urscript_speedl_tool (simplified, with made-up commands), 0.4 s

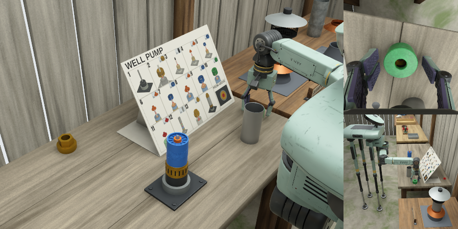R 310 709 1107, 1 100 0, 85 -1 -53, 73. Base. Camera 740, 1 56 83, 100 -2 0

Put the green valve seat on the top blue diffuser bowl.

speedl(in_tool([0.000, -0.001, 0.016, 0.02, 0.00, 0.00]), a=5)
rq_move(161)
set_base([0.000, 0.000, 0.000])
